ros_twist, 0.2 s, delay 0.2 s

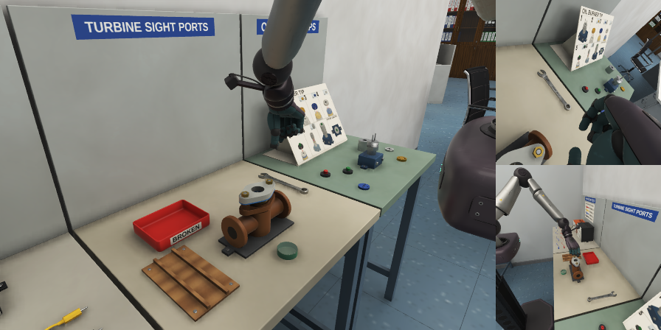R 521 -68 237, 0 0 -100, 29 -96 0, 14, tips 17 27 107, 17 68 108, 6 43 74, -10 40 66, -21 39 60. Base. Camera 121 543 505, 58 -71 -40, -78 -63 -1

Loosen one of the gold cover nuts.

twist: {linear: {x: 0.013, y: 0.015, z: -0.095}, angular: {x: 0.02, y: 0.03, z: -0.64}}
gripper: {position: 0.014}
thumb: {thumb_x: 0.000, thumb_y: 0.000, thumb_z: 0.000}
index: {index_x: 0.000, index_y: 0.000, index_z: 0.000}
middle: {middle_x: 0.000, middle_y: 0.000, middle_z: 0.000}
ring: {ring_x: 0.000, ring_y: 0.000, ring_z: 0.000}
little: {little_x: 0.000, little_y: 0.000, little_z: 0.000}
cmd_vel: {linear: {x: 0.000, y: 0.000}, angular: {z: 0.00}}
